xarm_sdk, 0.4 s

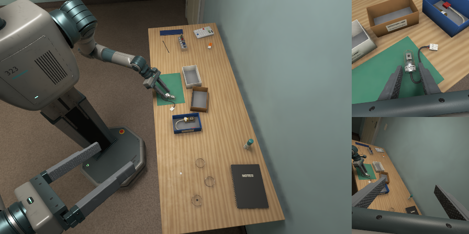R 597 -56 1448, 5 95 -32, 90 10 42, 128. L 288 462 886, 57 18 -80, 30 -95 0, 41. Camera 798 -63 1864, -32 38 -87, 78 62 -1
right.set_servo_cartesian([596.5, -56.3, 1447.7, 127.5, -58.1, 144.0])
right.set_gripper_position(850)
left.set_servo_cartesian([288.1, 462.0, 885.7, -180.0, -36.8, 17.7])
left.set_gripper_position(272)

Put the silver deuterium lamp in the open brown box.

right.set_servo_cartesian([596.2, -56.1, 1447.9, 127.3, -58.0, 144.1])
left.set_servo_cartesian([289.9, 463.0, 875.4, -180.0, -36.8, 17.8])
